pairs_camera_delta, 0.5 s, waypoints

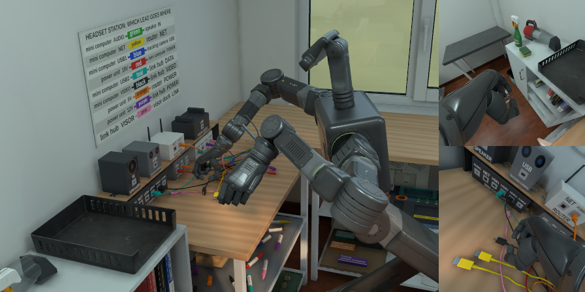R -49 133 1950, 2 97 23, -97 -3 23, 7, tips 18 31 106, 18 62 108, 6 44 74, -10 40 66, -21 39 60. L 22 142 1334, -29 77 57, 56 -34 75, 7, tips 17 -31 107, 18 -62 108, 6 -43 74, -10 -40 66, -22 -39 60. Base. Camera 907, -6 -92 -38

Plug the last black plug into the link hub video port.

R: position x=-8 y=+26 z=-6 rotation rx=-0.6 ry=-1.7 rz=-0.3 grip=+6 thumb thumb_x=+0 thumb_y=-4 thumb_z=+1 index index_x=+0 index_y=+4 index_z=+0 middle middle_x=+0 middle_y=+0 middle_z=+0 ring ring_x=+0 ring_y=+0 ring_z=+0 little little_x=+0 little_y=+0 little_z=+0 | L: position x=+0 y=+0 z=+0 grip=-1 thumb thumb_x=+0 thumb_y=+0 thumb_z=+0 index index_x=+0 index_y=+0 index_z=+0 middle middle_x=+0 middle_y=+0 middle_z=+0 ring ring_x=+0 ring_y=+0 ring_z=+0 little little_x=+0 little_y=+0 little_z=+0 | base forward=+0 left=+0 turn_left=+0.0
